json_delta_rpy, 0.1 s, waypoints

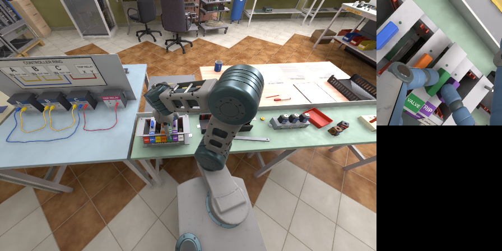R 471 217 177, 35 -4 -94, -4 -100 3, 11, tips 0 -14 156, 109 0 150, 0 16 157, -97 0 156. Base. Camera 13 155 738, 59 -6 -81, -10 -99 0

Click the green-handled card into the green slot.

{"arm": {"position": {"x": 0.1, "y": 0.3, "z": 0.6}, "rotation": {"roll": -0.1, "pitch": 0.0, "yaw": 0.0}, "grip": 0.08, "thumb": {"thumb_x": 0.0, "thumb_y": -1.0, "thumb_z": 0.0}, "index": {"index_x": 8.0, "index_y": 0.0, "index_z": -6.0}, "middle": {"middle_x": 0.0, "middle_y": -0.3, "middle_z": -0.3}, "ring": {"ring_x": -14.0, "ring_y": 0.0, "ring_z": -8.0}}, "base": {"forward": 0.1, "left": 0.0, "turn_left": 0.0}}
